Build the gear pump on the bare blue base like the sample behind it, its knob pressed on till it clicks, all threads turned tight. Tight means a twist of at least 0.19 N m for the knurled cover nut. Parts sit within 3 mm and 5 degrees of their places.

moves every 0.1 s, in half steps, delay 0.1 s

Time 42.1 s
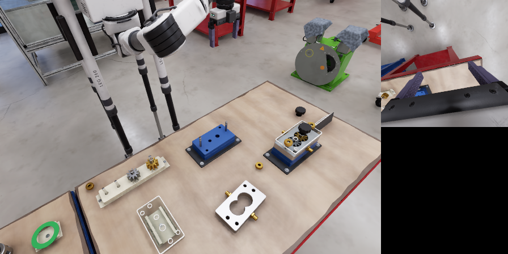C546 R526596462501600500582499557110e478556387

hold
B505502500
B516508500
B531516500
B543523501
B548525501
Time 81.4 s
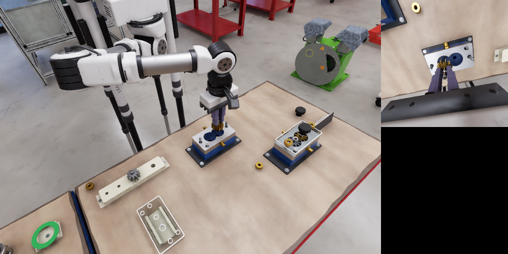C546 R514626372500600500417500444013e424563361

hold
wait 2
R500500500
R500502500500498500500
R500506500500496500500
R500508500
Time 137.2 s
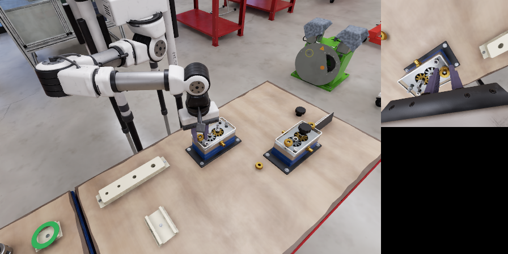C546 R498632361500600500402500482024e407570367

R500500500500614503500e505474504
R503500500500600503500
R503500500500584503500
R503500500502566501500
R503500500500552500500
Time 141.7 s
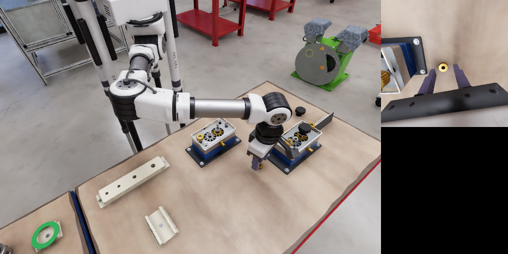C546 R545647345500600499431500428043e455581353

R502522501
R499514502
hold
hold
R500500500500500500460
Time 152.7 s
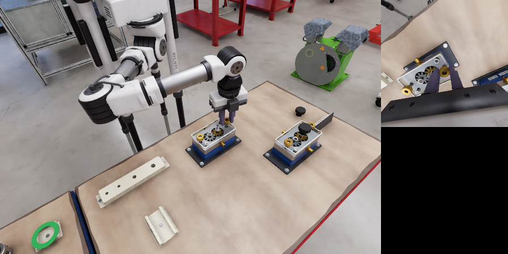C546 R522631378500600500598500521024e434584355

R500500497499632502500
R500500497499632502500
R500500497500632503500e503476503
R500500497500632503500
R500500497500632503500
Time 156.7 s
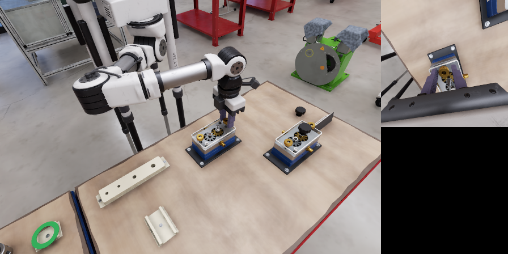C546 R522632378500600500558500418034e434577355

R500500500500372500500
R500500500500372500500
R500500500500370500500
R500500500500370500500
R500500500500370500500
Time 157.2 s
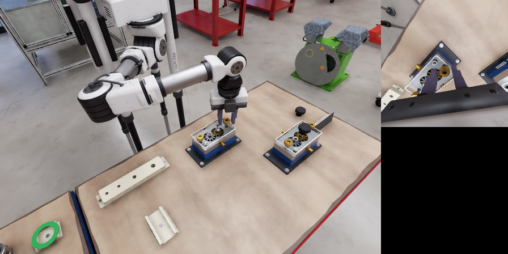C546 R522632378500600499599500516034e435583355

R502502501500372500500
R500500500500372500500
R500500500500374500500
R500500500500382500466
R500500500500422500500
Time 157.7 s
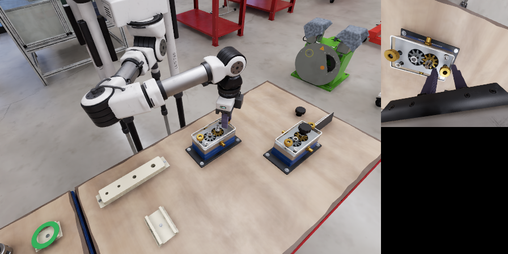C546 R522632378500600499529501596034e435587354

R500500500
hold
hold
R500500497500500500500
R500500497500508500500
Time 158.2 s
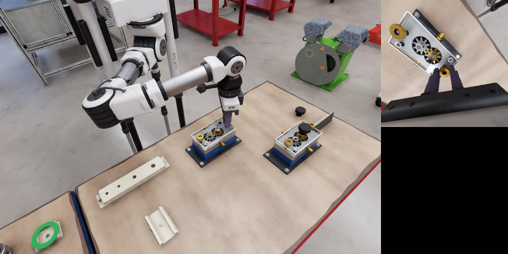C546 R522632379500600499495501600024e435588354

R500500497500548500500e499502502
R500500497500594500500
R500500497500622500500
R500500497500630500500
R500500497499630502500
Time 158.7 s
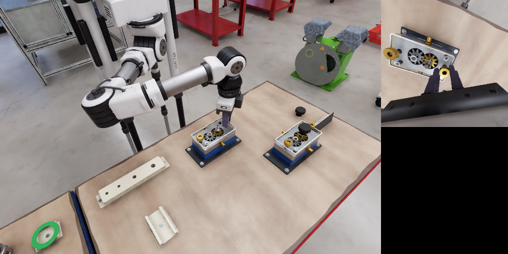C546 R522632378500600500545500589024e435587354

R500500497499630502500
R500500497500632500500e499488502
R500500497500632500500
R500500497500632500500
R500500497499630502500
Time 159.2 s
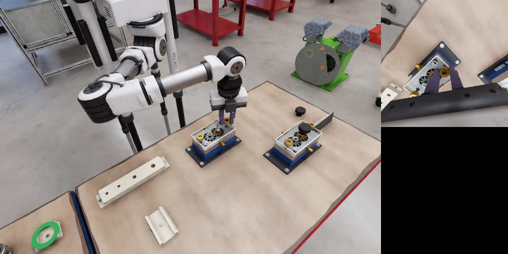C546 R522632378500600500600500498024e434583355

R500500497500630503500
R501500498500632500500
R501500498500632500500e497478503
R500500497500632500500
R500500497499632502500
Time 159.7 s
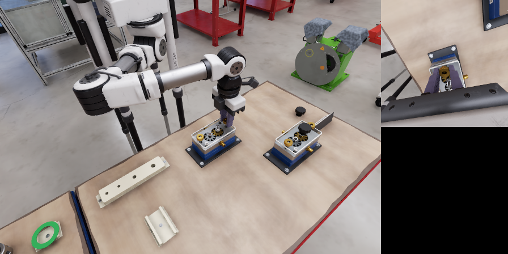C546 R522632378500600500542500409024e434577355

R500500497499632502500
R501500498500630500500e499476504
R501500498500630500500
R500500497499632502500
R500500497499632502500
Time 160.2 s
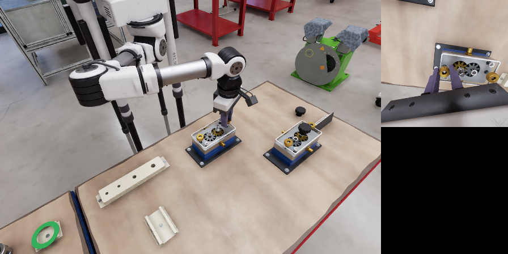C546 R522632379500600500437500423024e433571356

R500500497499632502500e502470507
R500500497499630502500
R500500497499630502500
R500500497500632503500
R500500497500630503500
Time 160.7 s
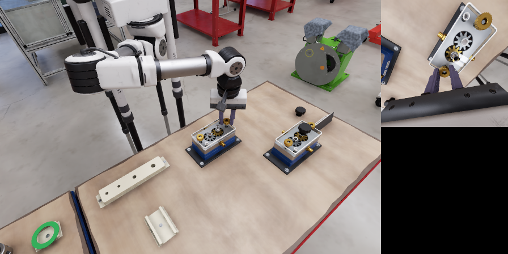C546 R522632379501600499403501523024e434562358

R500500497500620503510e505466510
R500500497499578502500
R500500497500534500500
hold
hold
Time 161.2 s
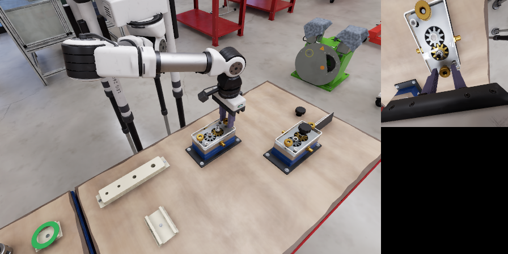C546 R522632378501600499448501585034e434556360

hold
R500500500500452500500
R500500500500404500500
R500500500500376500500
R500500500500374500500
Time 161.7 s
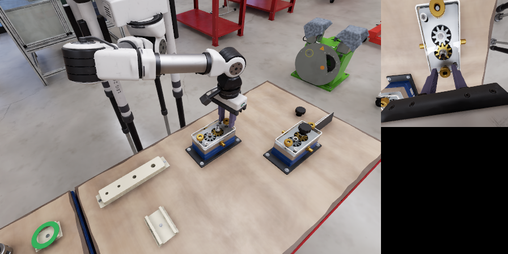C546 R522632378500600500425500566034e434558360

R500500500500372500500e499540489
R500502500500372500500
R500502500500370500500
R500500500500370500500
R500500500501370498500
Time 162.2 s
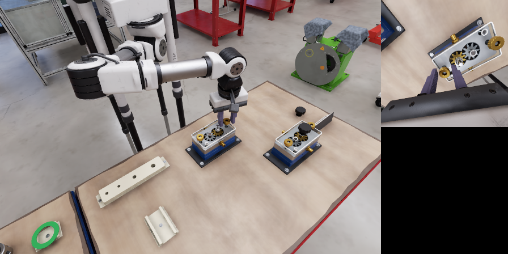C546 R522632378500600500408500462034e434567357

R500500500501372498500
R500500500501372498500
R500500500500372500500
R500500500500372500500
R500500500500370500500
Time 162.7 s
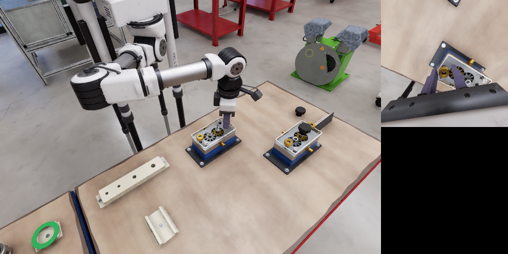C546 R522632378500600500494500400034e434574356

R500500500501370498500e498530496
R500500500501372498500
R500500500500372500500
R500500500500370500500
R500500500500370500500
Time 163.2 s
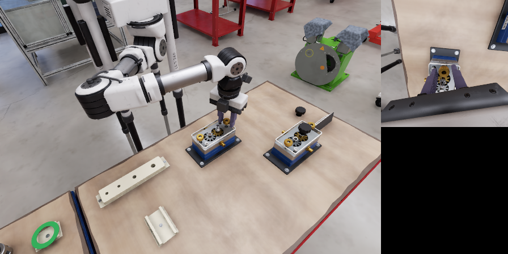C546 R522632378500600500587500451034e434580355

R500500500501372498500
R500500500501372498500
R500500500500372500500
R500500500500370500500
R502500501500370500500
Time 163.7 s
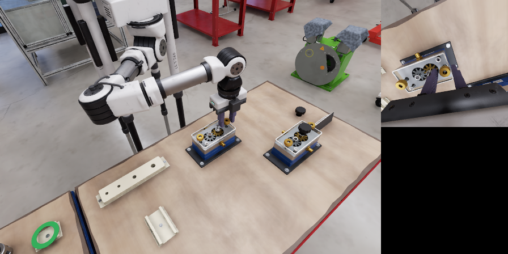C546 R522632378500600500582500557034e435585354

R500500500500372500500e503520497
R500500500500382500466
R500500500500424500500
R500500500500468500500
hold
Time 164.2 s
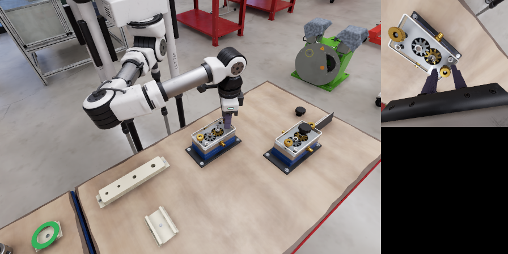C546 R522632378500600500497500600027e435588354

R500500497500510500500
R500500497500550500500
R500500497500594500500
R500500497500622500500e499488502
R500500497499630502500
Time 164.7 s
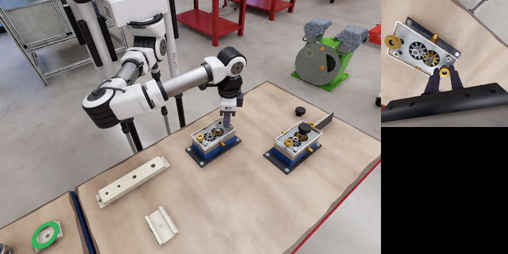C546 R522632378500600500524500597024e435587354

R500500497499632502500
R500500497499632502500
R500500497499632502500e502486501
R500500497499632502500
R500500497499632502500
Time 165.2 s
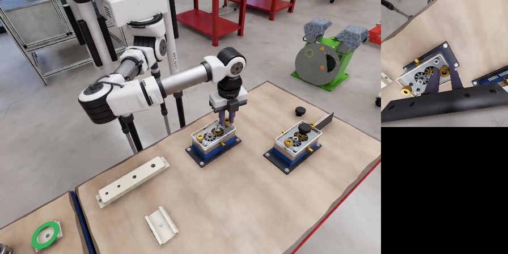C546 R522632378500600500598500521024e434584355

R500500497499632502500
R500500497499632502500
R500500497499632502500
R500500497500632503500e502480501
R501500498500632503500
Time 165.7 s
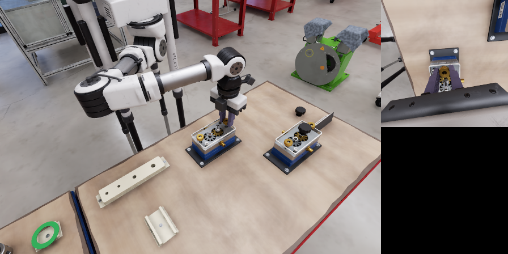C546 R522632378501600500561499421024e434578355

R501500498499632502500
R501500498500632500500
R500500497500632500500
R500500497500632500500e498476506
R500500497499632502500
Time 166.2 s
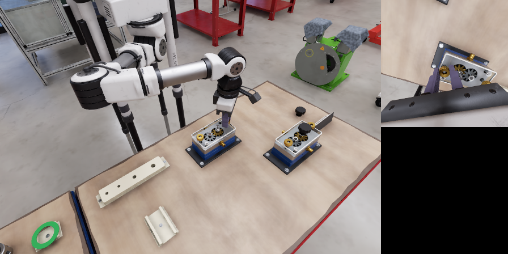C546 R522632379500600500456500410024e434572356

R500500497499632502500
R500500497499632502500
R500502497499632502500e502468507
R500502497499632502500
R500502497500632503500
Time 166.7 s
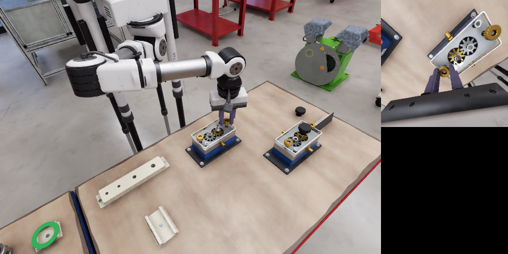C546 R522632379501600500400501501024e433565358

R500502497500630503500
R500502497500620503510e506466511
R500500497500580503500
hold
hold
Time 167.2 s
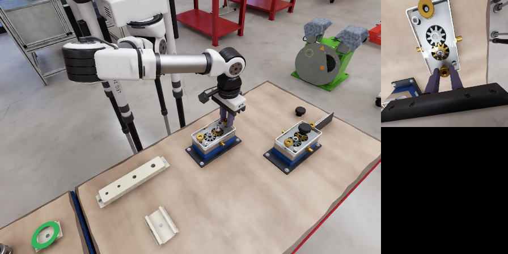C546 R522632379501600500446501584024e434557360

hold
hold
hold
hold
R500502500500468500500
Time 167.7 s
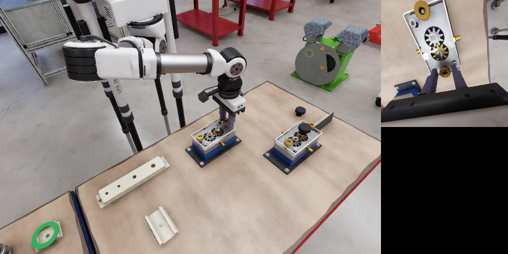C546 R522632378500600500448500586034e434557360

R500502500500434500500
R500500500501402498500
R500500500501384498500
R500500500500374497500
R500500500498370499500e501538490
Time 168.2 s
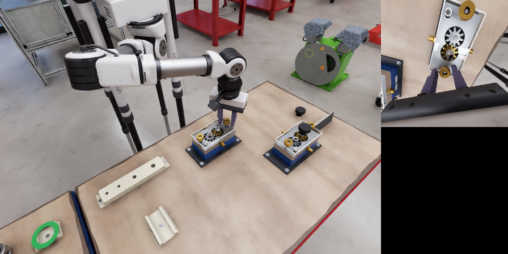C546 R522632378500600500405500531034e434562359

R500500500500370500500
R500500500500370500500
R500500500500372500500
R500500500500372500500
R500500500501372498500
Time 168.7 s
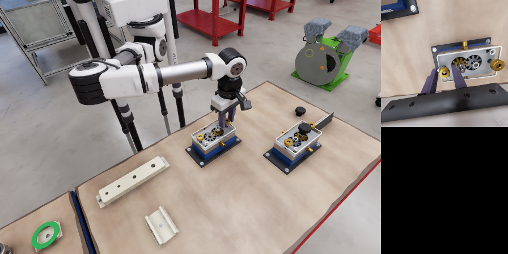C546 R522632378500600500431500428034e434570356

R500500500501370498500
R500500500501370498500
R500500500500372500500
R500500500500372500500
R500500500500372500500e504530495
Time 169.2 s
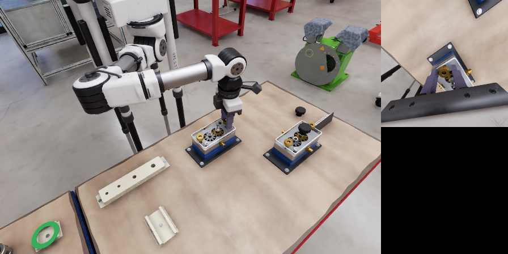C546 R522632378500600500535500406034e434576355

R500500500501370498500
R500502500501370498500
R500500500500372500500
R500500500500372500500
R500500500500372500500
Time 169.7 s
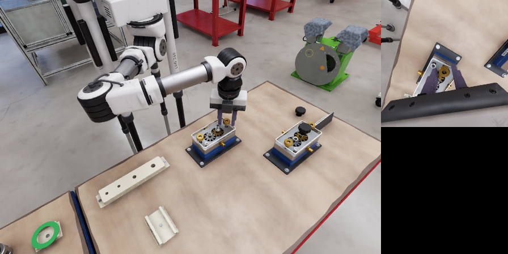C546 R522632378500600500600500491034e434583355

R500500500501370498500
R500500500501370498500
R500500500500374500500
R500500500500390500500
R500500500500410500466
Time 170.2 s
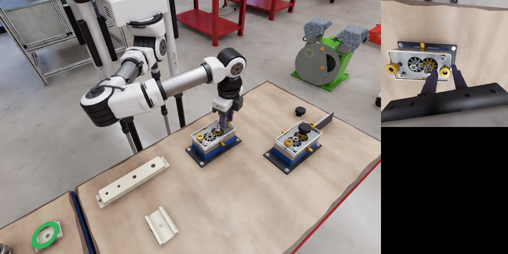C546 R522632378500600500553500585034e435586354

R500500500500446500500
hold
hold
R500500500500500500500
hold
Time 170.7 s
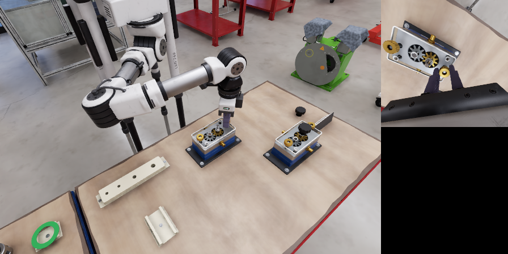C546 R522632378500600500523500597024e435587354

R500500497500508500500
R500500497500548500500e500502500
R500500497500590500500
R500500497500616500500
R500500497499622502500
